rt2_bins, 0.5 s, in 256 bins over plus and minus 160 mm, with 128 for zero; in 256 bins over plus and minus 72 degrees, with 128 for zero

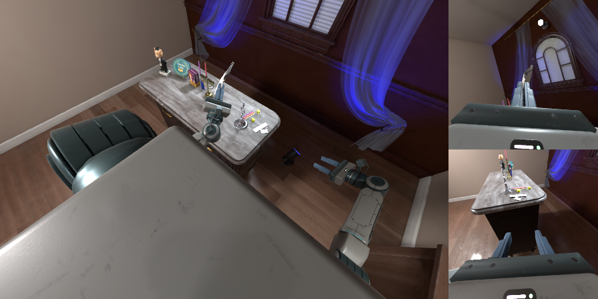R 660 -73 942, 16 89 -43, 99 -17 0, 50. L 509 445 1184, 79 50 35, 61 -72 -35, 2. Camera 103 47 1614, 37 35 -86, 68 -73 0

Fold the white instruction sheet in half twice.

0 128 128 128 128 128 128 138 105 128 81 154 148 122 246
